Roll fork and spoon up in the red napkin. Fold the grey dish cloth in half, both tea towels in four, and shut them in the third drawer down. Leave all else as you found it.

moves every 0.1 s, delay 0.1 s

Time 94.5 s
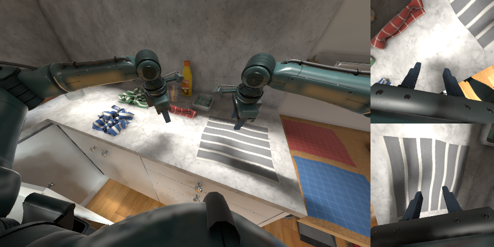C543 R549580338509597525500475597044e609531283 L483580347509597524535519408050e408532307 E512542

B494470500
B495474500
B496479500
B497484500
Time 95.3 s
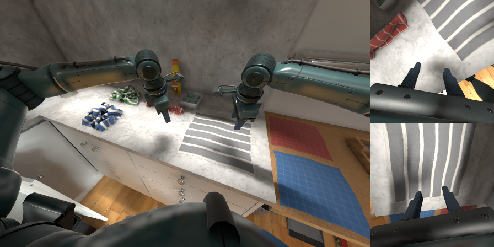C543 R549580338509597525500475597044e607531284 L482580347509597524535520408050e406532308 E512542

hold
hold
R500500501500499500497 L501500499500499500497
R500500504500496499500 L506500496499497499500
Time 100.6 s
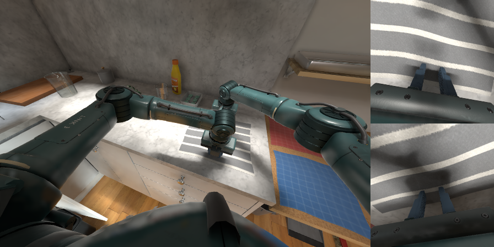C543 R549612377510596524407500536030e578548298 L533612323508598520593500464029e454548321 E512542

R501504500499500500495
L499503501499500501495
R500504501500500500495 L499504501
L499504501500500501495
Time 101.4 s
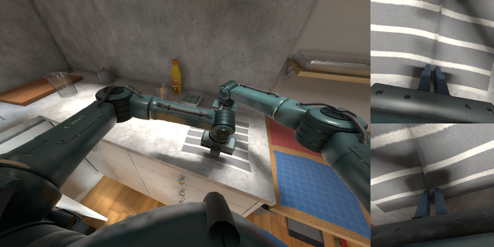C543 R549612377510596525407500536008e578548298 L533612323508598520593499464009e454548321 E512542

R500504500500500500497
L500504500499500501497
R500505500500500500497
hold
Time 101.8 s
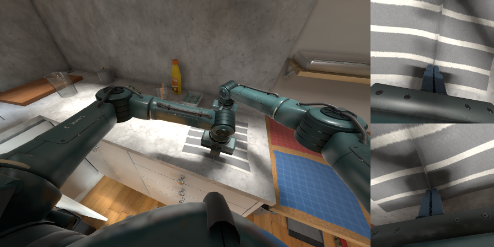C543 R549612377510596525407500536002e578548298 L533612323508598519593500464002e454548321 E512542

R500504500 L500504500500500500500
R500504500499500501505
L499504500500500500505
R500505500
hold
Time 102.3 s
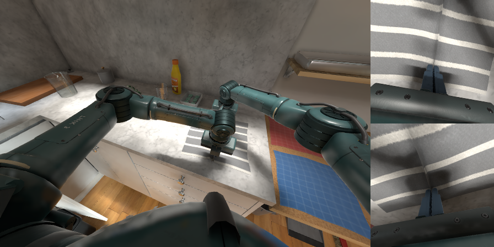C543 R549612377509597524407500536002e578548298 L533612323508598520593500464002e454548321 E512542

hold
R500504500 L500504500
hold
hold
R500505500
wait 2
R500497500499500499500 L500496500499500500500
R501489499498500499500 L500488499498500500500
R501481498498500499500 L501482499498500499500
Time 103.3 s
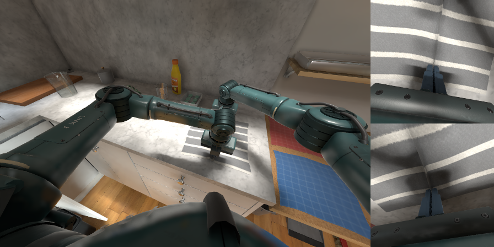C543 R549611377510597524407501536002e578548297 L533610323508598519593499464002e454548320 E512542

R501479497498500499500 L501481498498500499500
R501479497 L501480498498500499500
R502481496498500499500 L501480497498500499500
R502480496498500498500 L501481497498500499500
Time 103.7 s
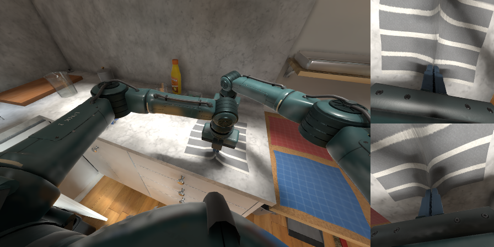C543 R549602376511597521407503536002e578544298 L533602322510598516593497464002e453545321 E512542

R503480495497500498500 L502481496498500499500
R504479494497500498500 L503479495497500498500
R506478493497500498500 L504479494497500498500
R507477491497500497500 L506477492497500497500
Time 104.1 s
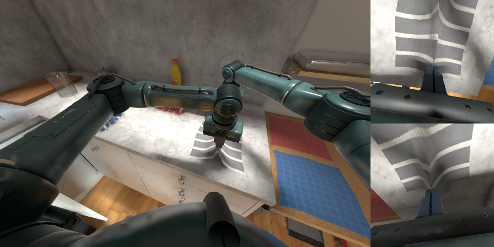C543 R551592373515597517407508536002e579538297 L534592320512598512593493464002e453541321 E512542

R509476489496500497500 L509476490497500497500e504488499
R511476487496500497500 L510476489497500497500e507487499
R513476486496500497500e510484495 L512477487496500497500
R515478485496501497500e511483494 L513478485496500497500
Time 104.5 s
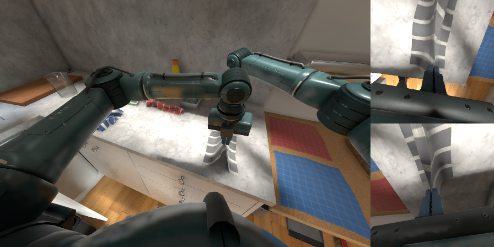C543 R555584369519597513407513535002e582534297 L538583316516598508593488465002e454537321 E512542

R515479484496501497500e512486494 L514479485496500496500
R516483483496500497500 L514483484497500496500
R516487484496500497500 L515486484497501496500
R516491483495501497500 L515490484497501496500
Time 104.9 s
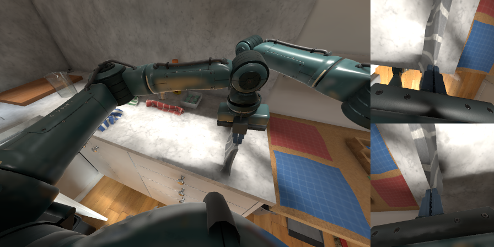C543 R563575362524597507408520535002e589527293 L545574309522598503592480465002e459534320 E512542

R516492483496501496500 L515493484496500496500
R516494483496500495500 L515495483497500496500
R516495483496500496500 L515495483497500495500
R517496482496501496500 L516495483497501495500
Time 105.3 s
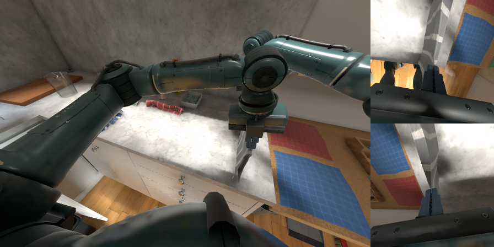C543 R569572355529596502410527534002e593526291 L550572303527596499590474466002e463534319 E512542

R517496482496501496500 L516496484497501496500
R517496483496501496500e512490490 L516496483497500496500
R517496483497501497500e511485490 L516497483497500496500
R515497483497500497500e511485488 L515497483498500496500
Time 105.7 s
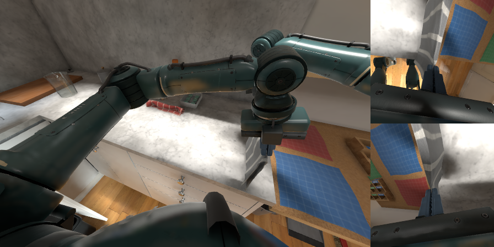C543 R577570348534594496412534534002e599524288 L557570296533594494588467467002e468535318 E512542

R515498483497500497500e510486489 L515498484498500496500
R516498484497501497500e509486489 L515498484498501496500
R516498484497501497500e508485488 L515498484498501497500
R515499484497500497500 L515499484498500497500
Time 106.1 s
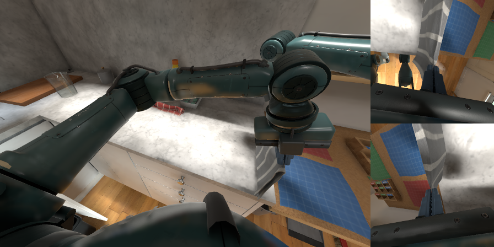C543 R584569341539592493414539533002e604517283 L564569289538592491586462467002e473536317 E512542

R514499484497500497500 L514499485498500497500
R509500490 L509500491
L503500497499500499500
L500500500
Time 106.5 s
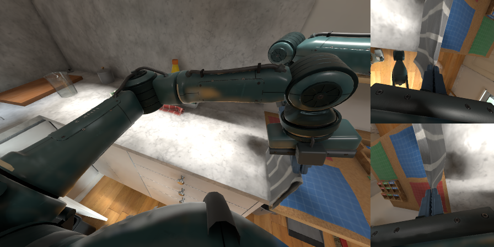C543 R588569336541590490415542532002e608515279 L569569284541591489585458468002e478537315 E512542

hold
hold
hold
hold
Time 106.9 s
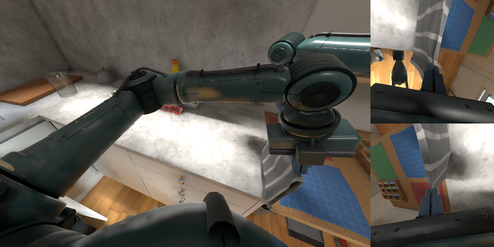C543 R588569336542590490415543532002e608515279 L569569284541591489585458468002e477537315 E512542

hold
hold
hold
hold
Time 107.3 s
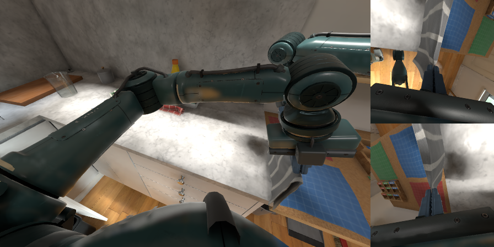C543 R588569336542590490415542532002e608515279 L569569284541591489585458468002e477537315 E512542

hold
hold
hold
hold
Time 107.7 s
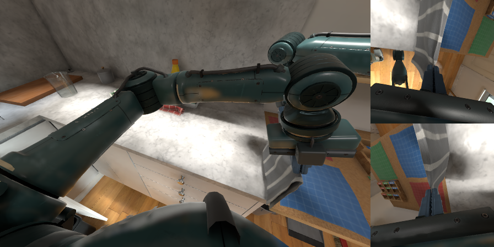C543 R588569336542590490415542532002e608515279 L569569284541591489585458468002e477537315 E512542

hold
hold
hold
hold
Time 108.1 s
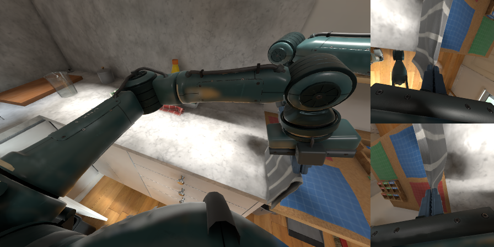C543 R588569336542590490415542532002e608515279 L569569284541591489585458468002e477537315 E512542

hold
hold
hold
hold
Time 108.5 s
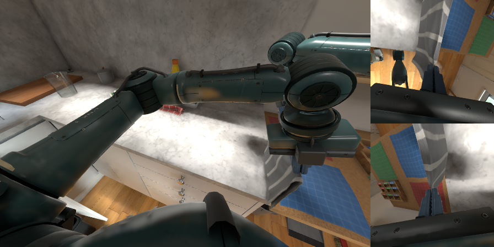C543 R588569336542590490415542532002e608515279 L569569284541591489585458468002e477537315 E512542

hold
hold
hold
hold
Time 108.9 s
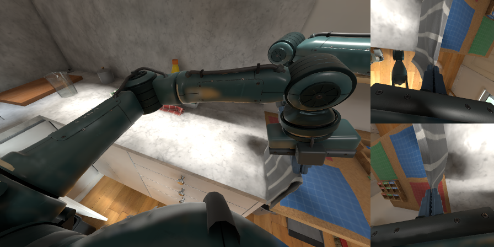C543 R588569336542590490415542532002e608515279 L569569284541591489585458468002e477537315 E512542

hold
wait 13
R500507500 L499508500
R499514501 L498515500
R499517501 L498517500
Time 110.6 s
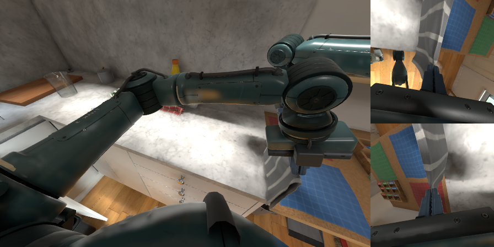C543 R588572336542590490415542532002e608516279 L568572284541591489585458468002e477538316 E512542

R497516501 L497516501500501500500
R495515501 L495515501499501500500
R493513503500501499500 L493513502e490505504
R489512505e490503509 L489512505499500499500
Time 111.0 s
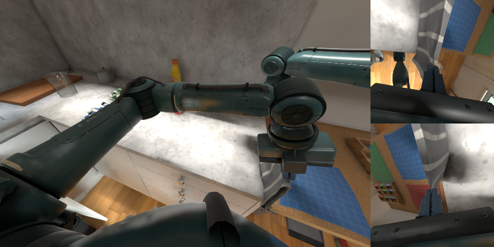C543 R587577337542590490415543532002e607519281 L567577284541590488585457468002e475542316 E512542

R485510507499500498500 L485511506499500498500
R482510507 L482511507499500498500
R482512507499500498500 L481512507499500498500
R483513508499500497500 L482513507499500498500
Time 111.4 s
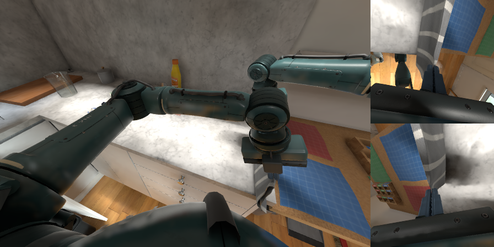C543 R580582339544589489417545532002e602520285 L560582287543589487583455468002e468544318 E512542

R483514507499500497500 L483514507499500497500
R483515507499500497500 L483515507499500497500
R484515507499500497500 L483515507499500498500
R483516507499500497500 L483516507499501498500
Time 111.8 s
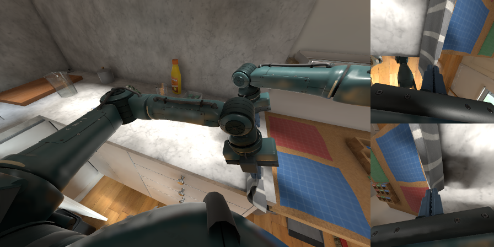C543 R573588342548587487419549531002e594524291 L553588289547587486582451469002e457550320 E512542

R483516507499500497500 L482516507499501497500
R484516507499500497500 L483516507499500497500
R484515507499500497500 L483516507498500497500
R484514507499500498500e477508508 L484515506498500497500
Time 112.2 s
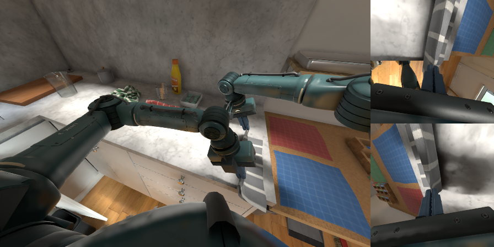C543 R566595345551585486421553531002e585529295 L546595292550585485579447469002e447556319 E512542

R484514507499499498500 L484514506499500497500
R485513506499499497500 L485513506499500498500
R486513506499500497500 L486512506499500498500
R487512506499500497500 L486512505499500498500
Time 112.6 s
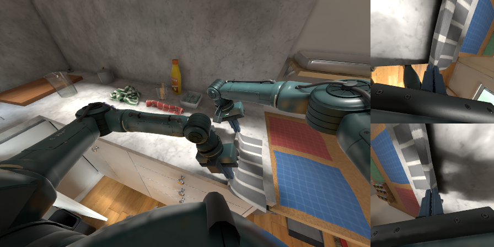C543 R559601347555582485423557529002e575534298 L539601295554583483577444470002e436561317 E512542

R488511505 L487511505499500497500
R488510505500500498500 L488511505499500497500
R489510505500500498500 L489510505499500498500
R489510505499500497500 L488510504499500498500
